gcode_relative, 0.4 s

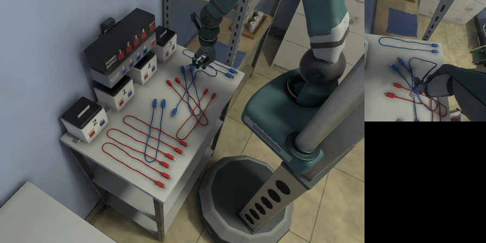R 433 133 125, 22 55 -80, -31 -74 -60, 0, tips 48 56 113, 20 48 121, 5 40 64. Base. Camera -109 656 841, 42 -38 -82, -61 -79 5

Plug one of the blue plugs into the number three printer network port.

G91 G1 X67.8 Y-64.2 Z-26.0 A-0.2 B0.0 C-26.6 S0.0
